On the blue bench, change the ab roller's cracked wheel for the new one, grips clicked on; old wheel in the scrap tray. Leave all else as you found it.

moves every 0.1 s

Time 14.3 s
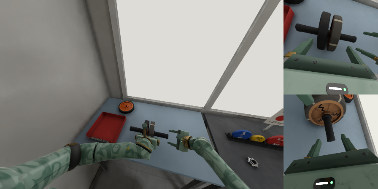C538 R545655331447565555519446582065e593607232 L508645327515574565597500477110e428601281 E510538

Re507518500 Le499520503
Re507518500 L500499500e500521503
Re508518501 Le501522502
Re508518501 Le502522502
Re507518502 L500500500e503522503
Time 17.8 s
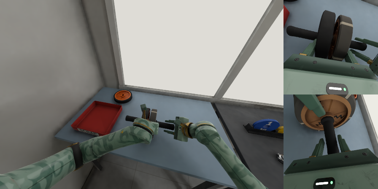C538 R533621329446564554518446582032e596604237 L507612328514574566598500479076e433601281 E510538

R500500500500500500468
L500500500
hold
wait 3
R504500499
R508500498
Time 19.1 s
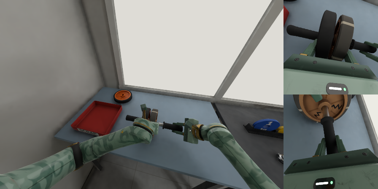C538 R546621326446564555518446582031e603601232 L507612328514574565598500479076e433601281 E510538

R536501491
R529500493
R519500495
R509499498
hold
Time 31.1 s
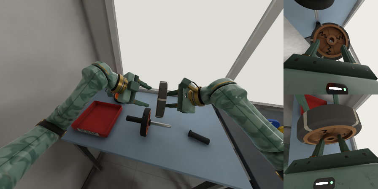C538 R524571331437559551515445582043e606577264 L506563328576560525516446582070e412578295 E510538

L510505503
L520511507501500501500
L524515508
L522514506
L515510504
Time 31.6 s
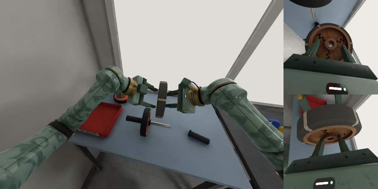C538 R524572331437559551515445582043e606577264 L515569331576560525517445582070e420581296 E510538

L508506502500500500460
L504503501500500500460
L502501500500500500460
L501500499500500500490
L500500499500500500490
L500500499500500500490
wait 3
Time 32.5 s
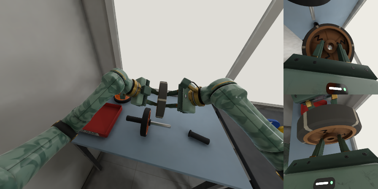C538 R524572331437559551515445582043e606577264 L517571332576560525517445582043e422582296 E510538

R499499499500500500527
hold
hold
hold
R504497497 L496498500
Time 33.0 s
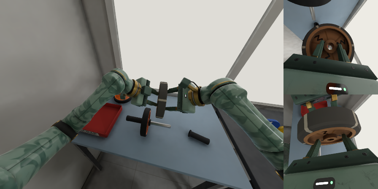C538 R524571331437559551515445582070e606577264 L517571332576561525517445582043e422582296 E510538

R511493493 L490498501501500500500
R521487487 L482500503505502503500e487500497
R532483481 L474503505510506508500e482497496
R534482480 L468506508515509512500e478494496
R528486484 L464508509518510514500
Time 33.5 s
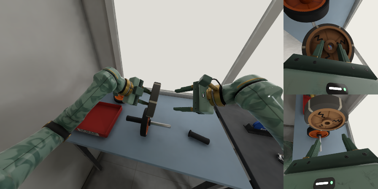C538 R536565324437559551515445582070e617571256 L506572335571564527529437572043e415581295 E510538

R517492490 L461511510519510515500
R507496496 L459512511520511516500
L456515512520511516500e472499485
L454516513519510516500e472502481
L452519513518510517500e472502477
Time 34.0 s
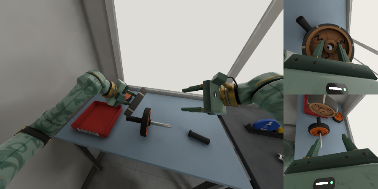C538 R541563322437559551515445582070e620569253 L484580340558572539560430539043e400579287 E510538

L450521514518510517500e471501474
L447524515518510518500e471502471
L445526516518510518500e472502468
L444528516517510519500e473500467
L443531516517510520500e476498468
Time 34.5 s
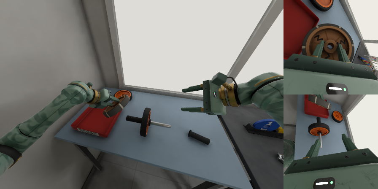C538 R541563322437559551515445582070e620569253 L455593348543574552585447505043e385580271 E510538

L444531516516510520500e480497470
L446532516515511521500e484497474
L451530515514510522500e488497479
L457528513513510522500e491498484
L466522510510509519500e494498489
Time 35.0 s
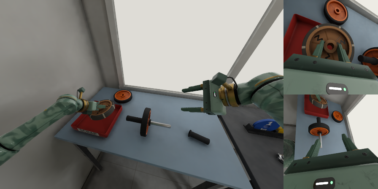C538 R541563322437559551515445582070e620569253 L428610356526572565596485478043e377579258 E510538

L478515506507506514500
R500499499 L488507503504503508500
L496503501
hold
L501499499500500500500
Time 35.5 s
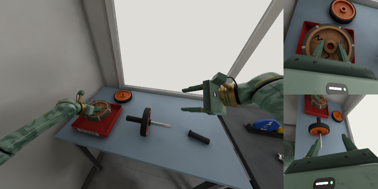C538 R541563322437559551515445582070e620569253 L422614358520571568596500472043e376578257 E510538

hold
L500498499
R500499499e500502502 Le499502501
Re501504505 L500498500e497504502
R500498499e502505507 Le495505503
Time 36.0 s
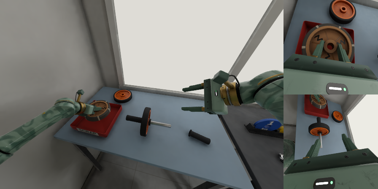C538 R540560321437559551515445582070e620568253 L422612357520571568596500472043e376577256 E510538

Re503505509 Le494505503
Re503506510 Le493506504
Re503507511 Le493507505
R500500500e503507512 Le493506505
Re503507511 Le493505505
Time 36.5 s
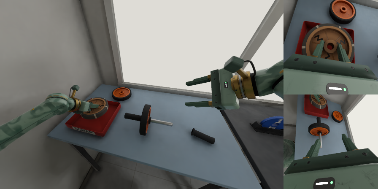C538 R540550317437559551515445582070e621561254 L421602353520571568596500472043e372570254 E510538

Re503506510 Le494505504
R500499499e502505509 L501499500e495504504
R500500499e502505507 Le496503503
Re501504505 L500500499
hold
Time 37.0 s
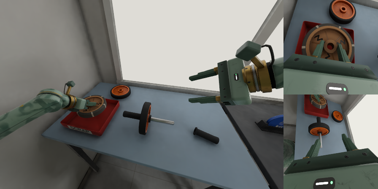C538 R539543314437559551515445582070e622556256 L420595350520571568596500472043e369565253 E510538

L500499499
hold
hold
hold
L500506499
L500512499
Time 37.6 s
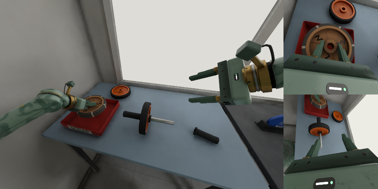C538 R539543314437559551515445582070e622557256 L421596350520571568596500472043e369566253 E510538

L500520500
L501525500
L501525500
L501522500e507516496
L501516499e505512497
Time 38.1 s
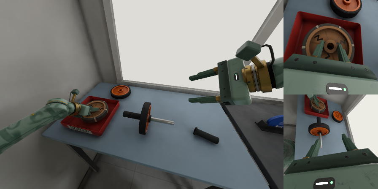C538 R539544314437559551515445582070e622557256 L421608351520571568596500472043e372573251 E510538

L500511499e503508498
L500505499
L500501500500500500522
hold
hold
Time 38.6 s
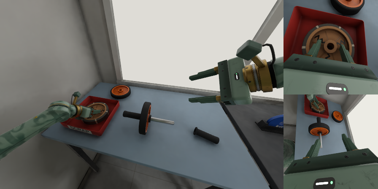C538 R539543314437559551515445582070e622556256 L421611351520571568596500472065e373575251 E510538

hold
hold
hold
L499492494
L498483490500500500505
L500475492501499499500
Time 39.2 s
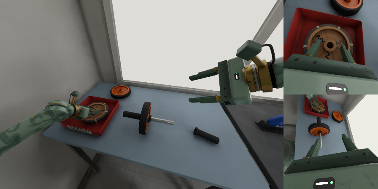C538 R539543314437559551515445582070e622556256 L420608349520571568596500472070e371571250 E510538

L504472501502498497500e499494503
L514479521501496496500e517519521
L524487541501495497500e534535541
L530495553501495498500e545534552
L532499556500496500500e550524553
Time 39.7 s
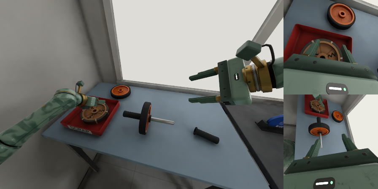C538 R539543314437559551515445582070e621556256 L429599362518568571598496478070e381580264 E510538

L532501556500497501500e554515551
L531503555500497502500e554506548
L530506555499496502500e554499544
L528507552499496503500
L522505540
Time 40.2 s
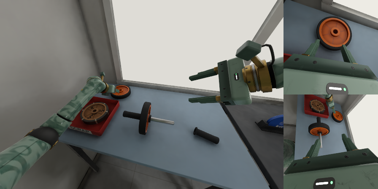C538 R539543314437559551515445582070e621556256 L443601389513570570599498483070e409582290 E510538

L514503526501499502500
L506501512501499501500
hold
hold
L499500500
hold
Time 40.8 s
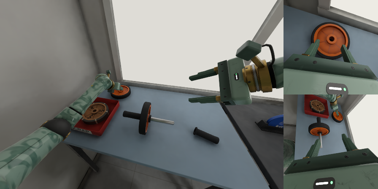C538 R539543314437559551515445582070e621557256 L449602399510571570599500485070e416579295 E510538

hold
L503509509
L506518518
L507521522
L506520520
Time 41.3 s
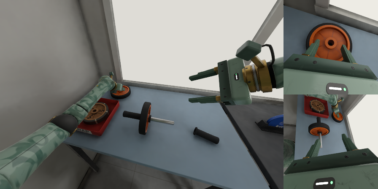C538 R539543314437559551515445582070e621556256 L451609407510571570599500485070e422577298 E510538

L503514513
L501508508500500500460
L500504504500500500460
L501502501500500500460
L500501500500500500490
L500501500500500500490
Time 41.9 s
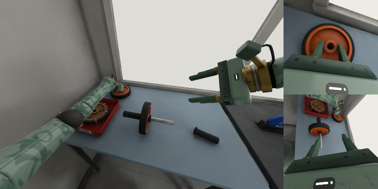C538 R539543314437559551515445582070e621557256 L451613410511571570599500485043e428574301 E510538

L500501500500500500490
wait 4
R493500507500501500500 L500493499
R486500513 L501485498499500497500
R482500516499501500500 L504477493497501488500
R484500513 L507473485495502480500
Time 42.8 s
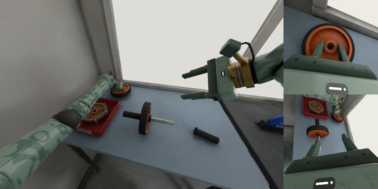C538 R534544319438559551516446583070e617556261 L453606408519571568598488485043e425573300 E510538

R491500508 L510468477491501477500
R497499502 L515466470488500477500
L521462463485499477500
L523461458483498478500
L526460455481497480500
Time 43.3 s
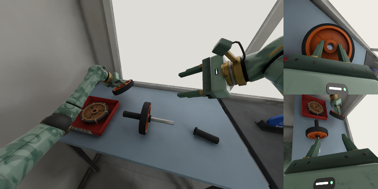C538 R532544321438559551516446583070e615556264 L463588390547571551585447495043e417575297 E510538

L528461453480495481500
L532461450479494482500
L534463449479493483500
L536465449478492484500
L538467450478492485500
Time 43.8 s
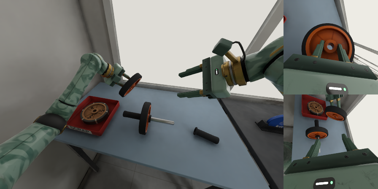C538 R532544321438559551516446583070e615556264 L480569365564570533563428529043e413573297 E510538

L540469450478490486500
L541472450478489486500
L543475451479488486500e509497504
L544478453480487487500e514499505
L546481455480485488500e517498507
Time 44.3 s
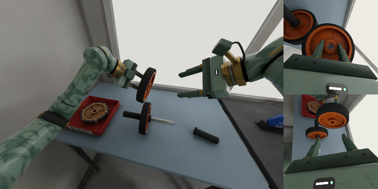C538 R532544321438559551516446583070e615556264 L503556341573564524535434567043e416571299 E510538

L545485458481485489500e520498507
L535489468486489491500
L523492478491493494500
L511496489495496497500
hold
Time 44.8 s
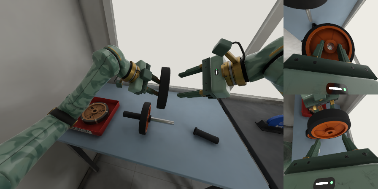C538 R532544321438559551516446583070e615556264 L516553329576560525516446582043e423569302 E510538

L500499499500500499500
hold
R499501500
R492509506
R485516512
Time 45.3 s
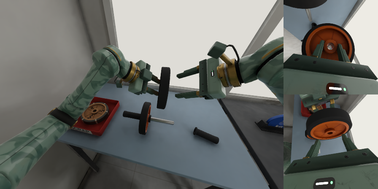C538 R530546323438559551516446583070e614557265 L516553329576560525516445582043e423570302 E510538

R482519515501500499500
R483517513
R487512509
R492507505500500500460
R497503503500500500460
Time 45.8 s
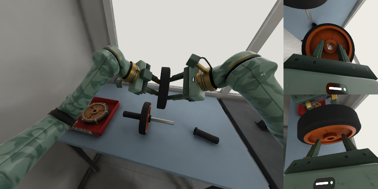C538 R523553328438560551515445582068e608563269 L516553329576560525516445582043e423570302 E510538

R499501501500500500460
R500500500500500500460
R500500499500500500490
R500500499500500500490
R500499499500500500490
hold
hold
R499500500
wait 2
L500499498500500500527
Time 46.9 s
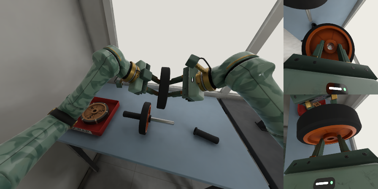C538 R523554328438560551515446582043e607563269 L516553329576560525516445582043e423570302 E510538

hold
hold
L500500500
R501498499 L499499500
R506498498 L492495498
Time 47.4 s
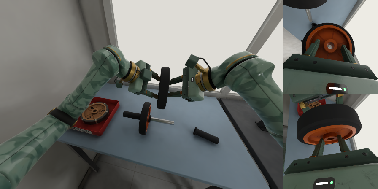C538 R523554328438560551515446583043e607563269 L516552329576560525516446582070e423570302 E510538

R513500496 L482493497500500500495
R526511491e517511478 L469502496500499502500
R538524487500501500500e524518463 L459515496501499505500
R542536484500501499500e526522453 L457532498
R540544483 L458545500500500503500
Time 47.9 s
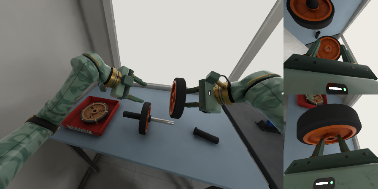C538 R540565323439560552516445582043e617569255 L498560328573563526517445582065e408572296 E510538

R535550483500501499500 L459553501500499502500e465534459
R531552483 L461553502e470532455
R526555484 L462553501e473527453
R520554485 L464551501501500501500e477521455
R511543489 L472540501e484514465
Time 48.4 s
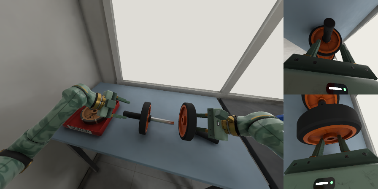C538 R554593315439560552516445582043e624579228 L478588328572564527518445582065e393587272 E510538

R505529493 L481527501500500501500e491508478
R501514497 L490513501
hold
R500499500500500501500
hold
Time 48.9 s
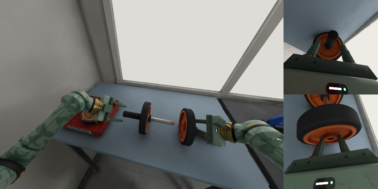C538 R555599314439560552516445582043e623581224 L474593329572564527518445582065e390589266 E510538

hold
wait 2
R496499501 L511507503
R493500503 L521515507500499501500
R492501504 L525519508
R491500504 L522518507
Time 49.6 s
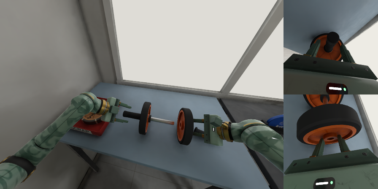C538 R552599315439560552516446582043e622583226 L481598331571565527518446582065e397593268 E510538

R491500504 L516513505
R492500503 L509508503501499500460
R495499502 L503504501501499500460
L501501499500500500460
L500500499500500500468
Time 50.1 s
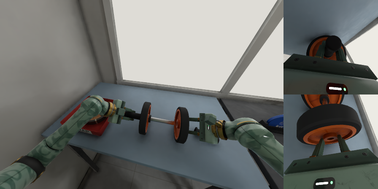C538 R549599316439560552516445582043e620584229 L486602333571565528518445582032e401596269 E510538

hold
hold
hold
hold
R497502502500500501500
R493504504
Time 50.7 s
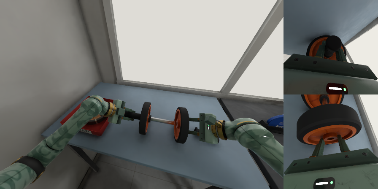C538 R549600317439560552517446582043e620585229 L486602333571565528517445582032e401596269 E510538

R491503505501500502500
R490501503
R490499502
R491499501
hold
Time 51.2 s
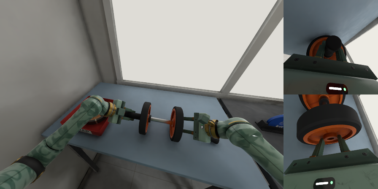C538 R544601319438559552518445582043e616588232 L486602333571565528517445582032e401596269 E510538

R498499500
hold
hold
R492499501
R483499503
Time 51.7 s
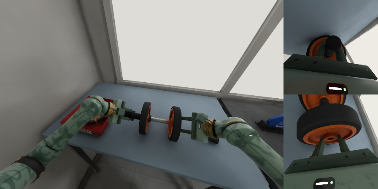C538 R541601319438559552517445582043e615589233 L486602333571565528517445582032e401596269 E510538

R471499506
R462500508e473516523
R458500509e468517524
R459500508
R468500506
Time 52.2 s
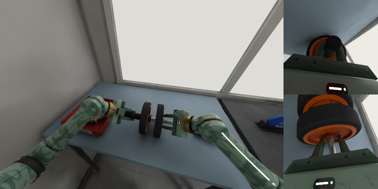C538 R522601323438559552517445582043e602596244 L486603333571565528517445582032e402596269 E510538

R479500504500500500525
R489500502
L500499500500500500500
hold
hold
R500500499
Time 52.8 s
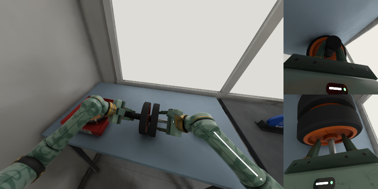C538 R517601324438559552517445582068e597597247 L486603333571565528517445582032e401596269 E510538

hold
hold
hold
R507494494
R516489489
R528487484497501501500
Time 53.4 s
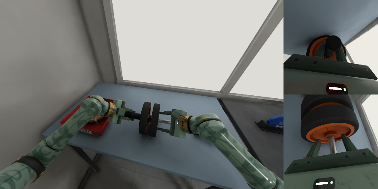C538 R522598321438559552518446582068e601596245 L486603333571565528517445582032e401596269 E510538

R539489482493503501494e532483482
R552497481487506503500e538477475
R561504483483508504500e540472469
R565508485482509505500
R566510486482509505500
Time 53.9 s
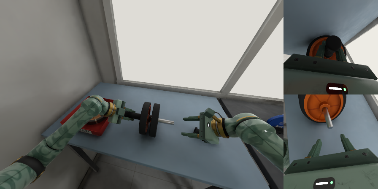C538 R552599313441568543531470590062e620583232 L486603333571565528518445582032e401596269 E510538

R566512486483508505500
R566512487484508505500
R565514488486507505500e514477477
R561514489487507504500
R548512492491505503500
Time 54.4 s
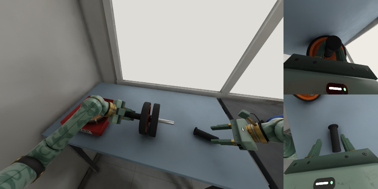C538 R585606307440573533545497589062e631569218 L486603333571565528518445582032e401596269 E510538

R532508495495503502500
R515504497497501500500
R505501499
hold
R500500500500500500500
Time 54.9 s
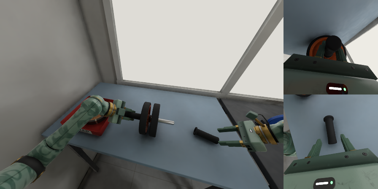C538 R591608306440573531546500589062e632567217 L486603333571565528518445582032e401596269 E510538

R498501500
R492509504500501500500
R485517509
R482520511500501500500
R483519510501501500500
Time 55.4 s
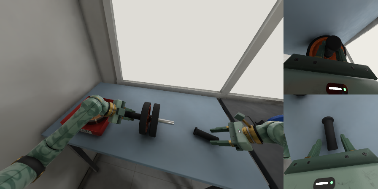C538 R585615310440573532547501588062e629572220 L486603333571565528518445582032e401596269 E510538

R488514507
R493509504500501500460
R497504502500501500460
R498501500500500500460
R499500499500500500469
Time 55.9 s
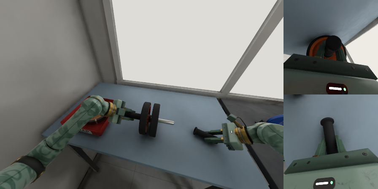C538 R582618312440573532548500588031e626576222 L486603333571565528518445582032e401596269 E510538

hold
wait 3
R500494499501499499500
R499488500502498498500
R496484501508495495500
R490483502515492493500
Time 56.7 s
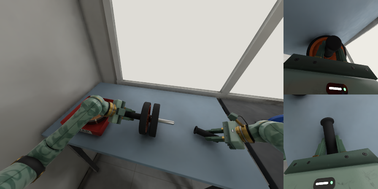C538 R581615312441573534545494589031e627575222 L486603333571565528518445582032e401596269 E510538

R479480504519490492500
R467477506520490491500
R457476507519490491500
R454478507518490492500
R463484506514492494500e487517513
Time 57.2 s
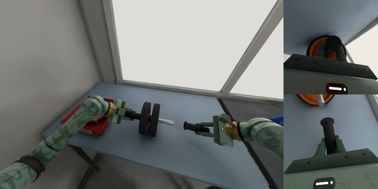C538 R564604315445568548524458587031e625579224 L486603333571565528518445582032e402596269 E510538

R475490504509495496500
R488495502
R496498500501499500500
hold
hold
